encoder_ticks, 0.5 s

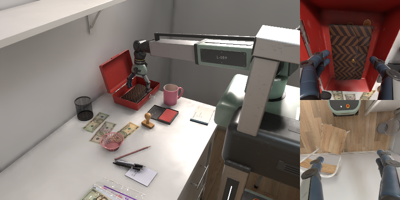R joints -22 102 217 0 -102 -68, 630 61 320, 0 0 -100, 0 100 0, 126, tips 0 -75 146, 12 74 147, -12 74 147. L joints 75 78 255 -7 -79 16, 190 810 52, -12 1 -99, -1 -100 0, 99, tips 0 58 146, 12 -58 147, -12 -59 147. Torso joints 676. Camera -872 141 815, 72 40 -56, 49 -87 0
1802,3205,217,2048,891,1270,126,0,-75,146,12,74,147,-12,74,147,2903,2935,255,1970,1144,2226,99,0,58,146,12,-58,147,-12,-59,147,676

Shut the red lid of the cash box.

1802,3205,217,2048,891,1270,126,0,-75,146,12,74,147,-12,74,147,2926,3042,197,1979,1218,2198,68,0,46,146,12,-36,147,-12,-39,147,676
